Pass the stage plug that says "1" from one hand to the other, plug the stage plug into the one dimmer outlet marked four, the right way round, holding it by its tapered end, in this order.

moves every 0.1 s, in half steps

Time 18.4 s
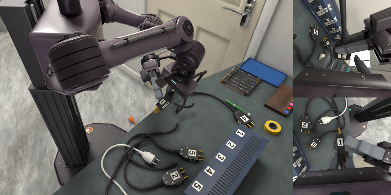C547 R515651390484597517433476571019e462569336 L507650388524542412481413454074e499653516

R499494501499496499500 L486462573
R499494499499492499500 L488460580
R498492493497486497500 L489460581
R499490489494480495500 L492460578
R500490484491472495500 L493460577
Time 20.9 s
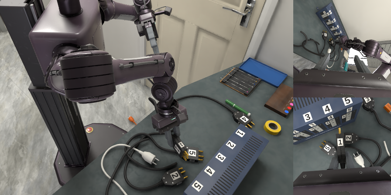C547 R519679361521593471416502446019e467575333 L503630428524542412481413454074e486652540

R511546478490470494500e516540479
R512544481490474494500e514542478
R510542482491478495500
R509534487493484496500
R507520493494492498500
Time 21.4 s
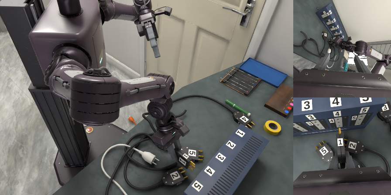C547 R523691356532590470431501428019e469584328 L503630428524542412481413454074e486652540

R503510497
R500502500499498499500
R497498500
hold
hold
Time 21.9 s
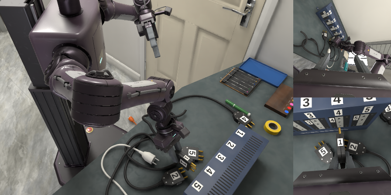C547 R523693356533590470432500426019e469585328 L503630428524542412481413454074e486652540

hold
R500498500
hold
R500498500
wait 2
R502498494
R508498488499500501500
R510498485500500503500
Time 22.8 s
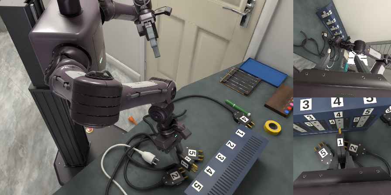C547 R525693354532590470432500426019e469585327 L503630428524542412481413454074e486652540

R511498488500500503500
R509498490
R508498491
R507498493
R507498493
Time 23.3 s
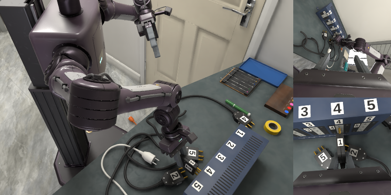C547 R528693351531591471432500427019e468586326 L503630428524542412481413454074e486652540

R509498492
R509500492
R504500496
R503500497
hold
